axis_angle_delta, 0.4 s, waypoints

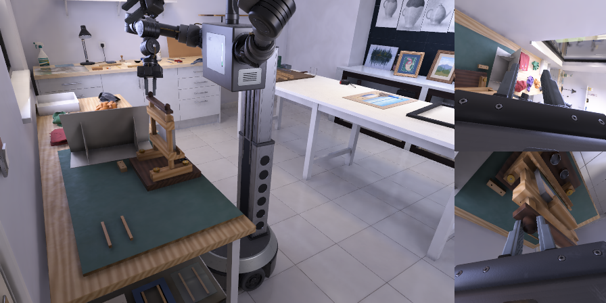R 437 -68 370, 14 31 -94, -91 41 0, 23. L 551 282 716, 60 -62 -51, 1 -63 78, 38. Base. Camera 712 1338 736, -39 -81 -43, -90 43 1

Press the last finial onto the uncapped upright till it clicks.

right position: 0.0 0.0 -0.9; rotation: 0.57 -0.82 -0.03 0.1; gripper: 0.0
left position: 0.1 0.0 0.0; rotation: 0.17 0.99 0.02 0.1
base: 0.0 0.0 0.0
